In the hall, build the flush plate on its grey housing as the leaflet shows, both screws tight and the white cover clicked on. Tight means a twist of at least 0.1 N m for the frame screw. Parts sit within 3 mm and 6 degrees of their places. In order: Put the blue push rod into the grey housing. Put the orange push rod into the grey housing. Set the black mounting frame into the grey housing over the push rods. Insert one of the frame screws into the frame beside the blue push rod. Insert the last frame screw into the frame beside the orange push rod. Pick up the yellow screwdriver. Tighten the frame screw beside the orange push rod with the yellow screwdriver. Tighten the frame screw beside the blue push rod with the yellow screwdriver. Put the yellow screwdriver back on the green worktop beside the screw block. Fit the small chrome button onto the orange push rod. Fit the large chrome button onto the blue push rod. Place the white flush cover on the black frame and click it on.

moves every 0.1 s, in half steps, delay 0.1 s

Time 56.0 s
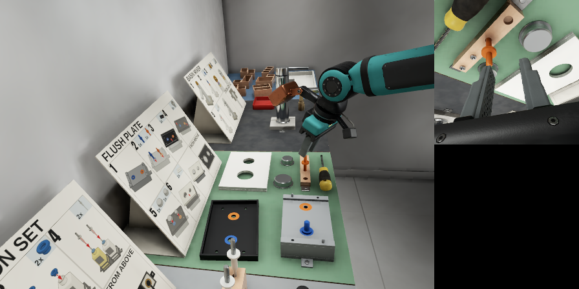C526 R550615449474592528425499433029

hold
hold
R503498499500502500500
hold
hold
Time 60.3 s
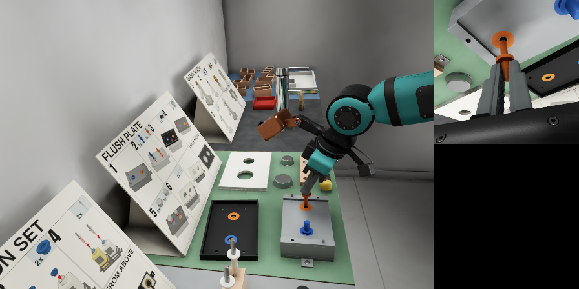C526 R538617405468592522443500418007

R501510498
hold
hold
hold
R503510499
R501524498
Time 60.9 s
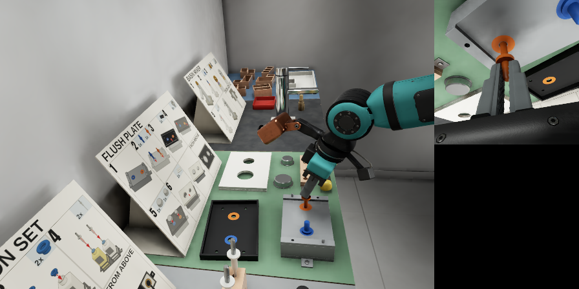C526 R538619405468592522443500418007

R501536498
R501536498
R504526498
R503512499502500501516
hold
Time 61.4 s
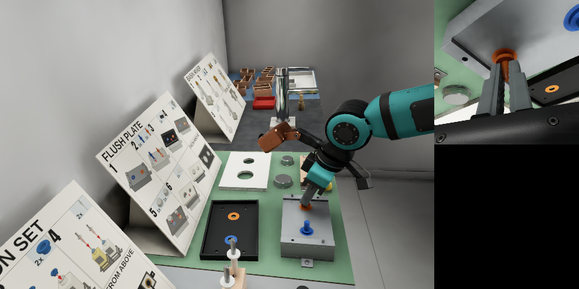C526 R538625405469592522443500418007

hold
hold
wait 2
R501476498
R495456501500498500500
R465446516500488500500
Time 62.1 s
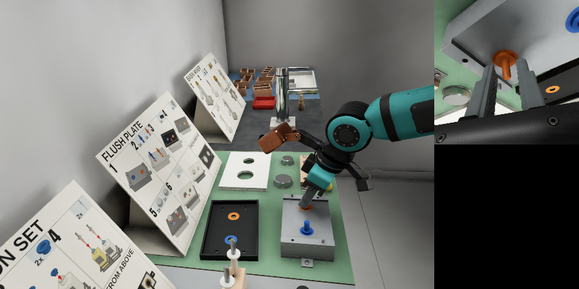C526 R537624405468592522443500418023

R431456533499478502500
R399480551499468502500
R384498561501462503500
R377510564501460503500
R375514564502460504500
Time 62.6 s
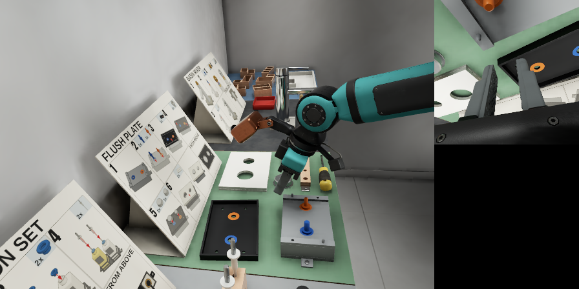C526 R521619413464592516460500409023

R377518564502462504500
R385524559502464504500
R413534543501472503500
R447540526499482502500
R477532512
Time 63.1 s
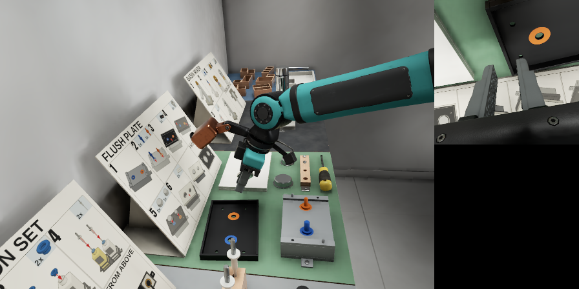C526 R498624425461592507483500401023

hold
hold
hold
hold
R499514497502498501500
R497532498
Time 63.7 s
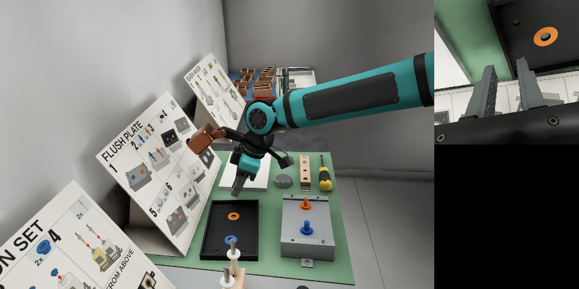C526 R496628426460592506486500401023

R497546498
R498546499
R501530498
hold
hold
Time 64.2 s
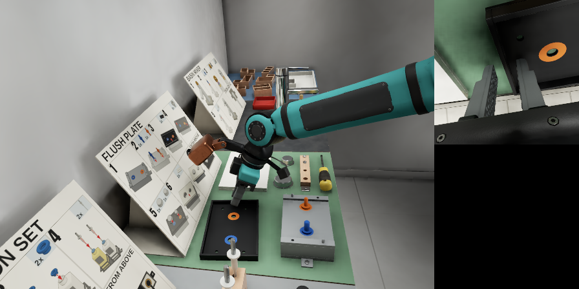C526 R495636426460591506487500401023

hold
R503498499500500500477
hold
hold
hold
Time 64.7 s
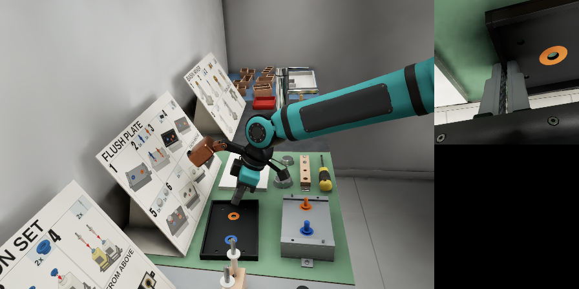C526 R495636426460591506487500401004

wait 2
R503478499
R504454498
R516422496
R534402490499502502500
R564404487499504502500
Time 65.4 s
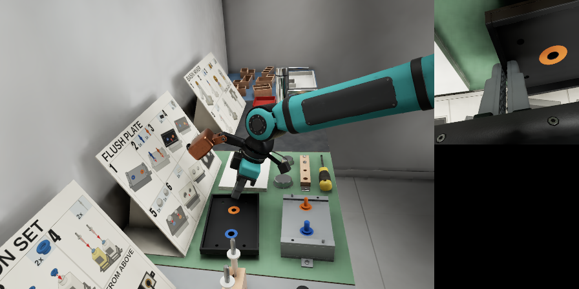C526 R496629426460591506487501401004

R589418481499506502500
R612440477497506501500
R624460477498508499500
R629472475498508499500
R630478474500508500500
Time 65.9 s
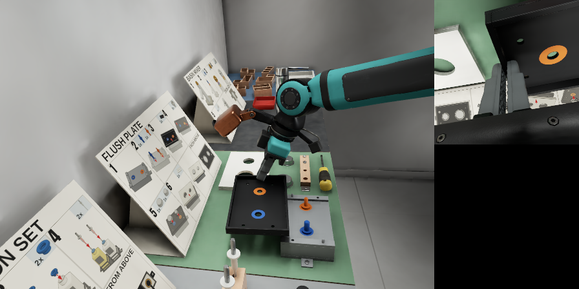C526 R513616423459591507483500401004

R628482474500508500500
R620490475500508500500
R590510482
R558526489
R528526496
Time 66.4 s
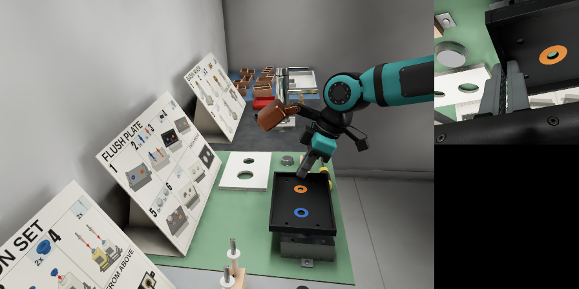C526 R539614418459591510477500403004

R511514497
hold
hold
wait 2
R504502498497500501500
R504508498496500500500
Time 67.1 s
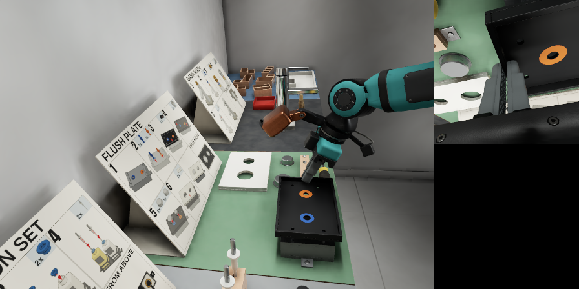C526 R541617417460591510477500403004

R504514498
R501518498
R501522498
R501522498
R501522498
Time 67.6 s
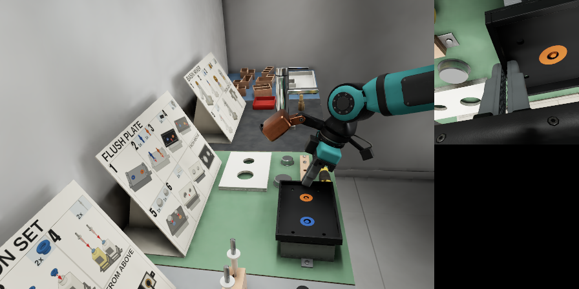C526 R541621417460591508477499403004

R501518498
R501512498
hold
R504500498
hold
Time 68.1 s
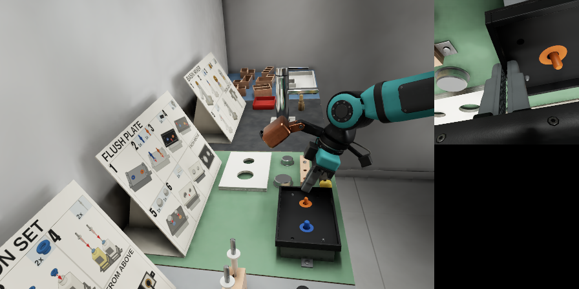C526 R541625417460591508477499403004

hold
R501500498500500500512
hold
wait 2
R503486499
R503464499
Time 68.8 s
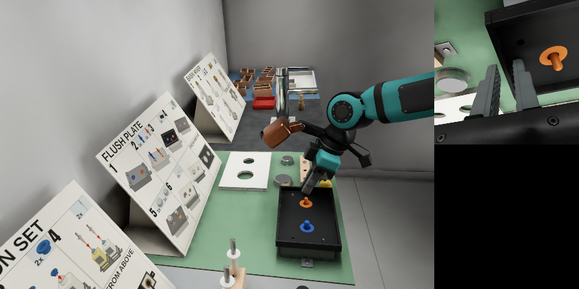C526 R541625417460591508477499403016

R507450516499506497500
R514452546495518492500
R521470578489530487500
R526492600487540483500
R528508608486542480504
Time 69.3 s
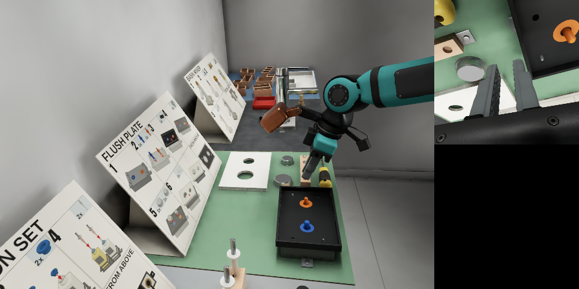C526 R543618425465593509467497406016

R530516609487544478500
R531520610489544479500
R531520610489544479500
R531518610489544479500
R529518611487544478500
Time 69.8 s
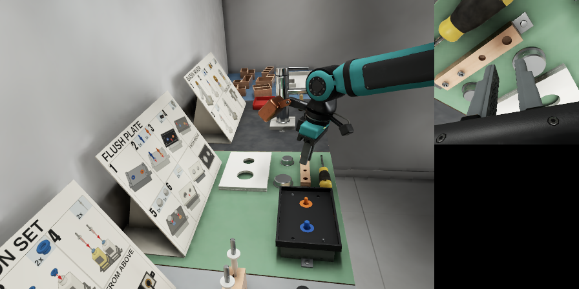C526 R549622448482598507439495421020

R530518609487544478500
R529520606487544478500
R526522593490538482500
R520526571492530486500
R514524543495518492500
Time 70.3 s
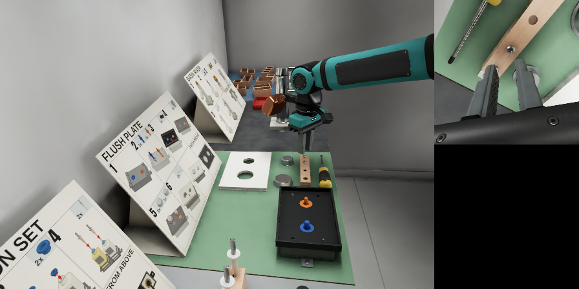C526 R554626469497600501418498443020

hold
hold
hold
hold
R502508501501500498500
R502518501
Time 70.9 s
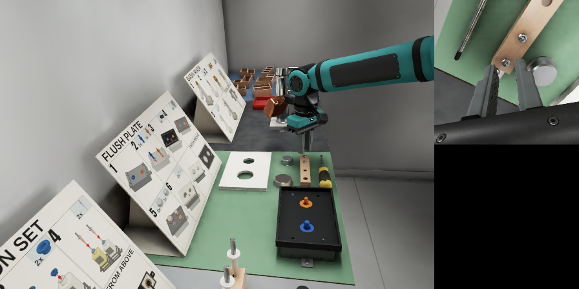C526 R555629473500600500415499448020

R503526499
R503524499
R504516498
hold
R501500498
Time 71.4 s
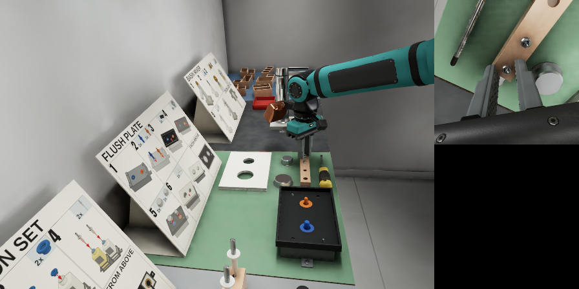C526 R555634473500600500415500448020

hold
R501496498502500501480
hold
hold
hold
hold
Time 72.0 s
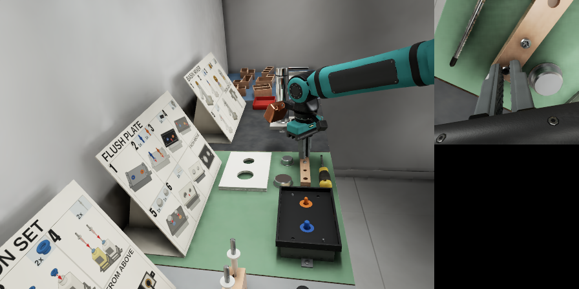C526 R555634473500600501415500448010

hold
R501476498
R499454490500502500500
R489438461500508500500
R478440424500516500500
R468454391500524500500
R462466374500528500500
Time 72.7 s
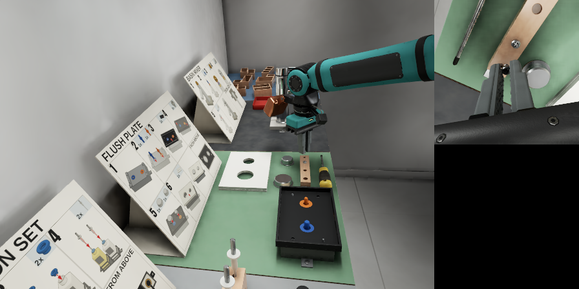C526 R554627469500600501413500451010

R459476367499532502500
R458482365499532502500
R459482363499532502500
R459482363498530499500
R459480363498530499500
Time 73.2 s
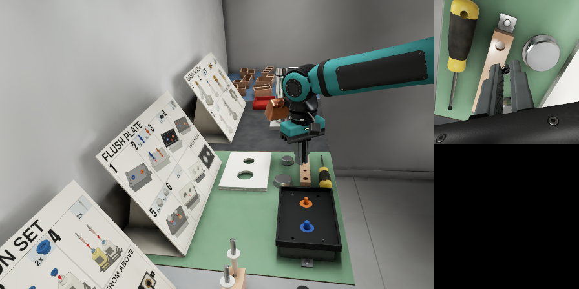C526 R545622442500600501404500471010

R457482362498532499500
R457482362499532502500
R458482360499532502500
R459482363499530502500
R457482362499530502500
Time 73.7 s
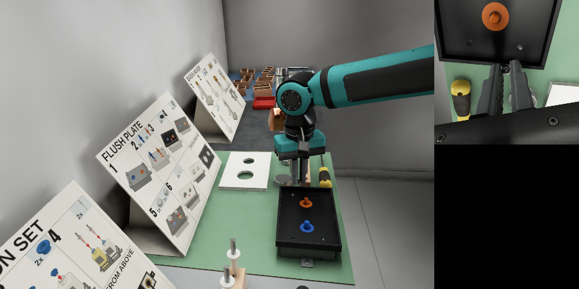C526 R536618414500600501400500493010

R457482362500532500500
R458484365500532500500
R462498374500528500500
R467516389497524501500
R478536421497516501500
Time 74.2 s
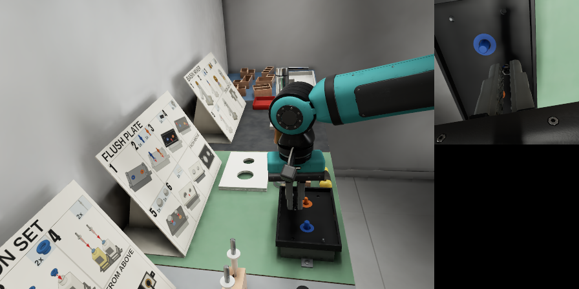C526 R527616387500600502401500515010

R487544452497510501500
R494534480
R498520492
hold
hold
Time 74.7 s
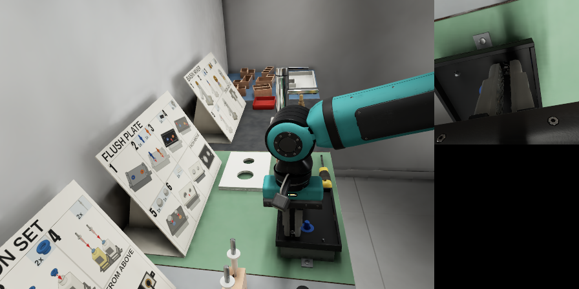C526 R524623377500600500403500523010

hold
R503502499
R504506500
R504510500
R503512499
hold
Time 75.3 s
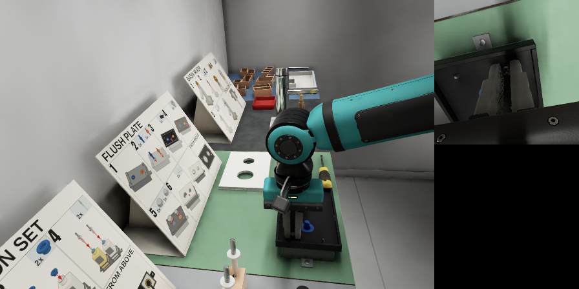C526 R524624377500600500403500523010

hold
R503502499
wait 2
R503502499500500500510
R503502499500500500504
hold
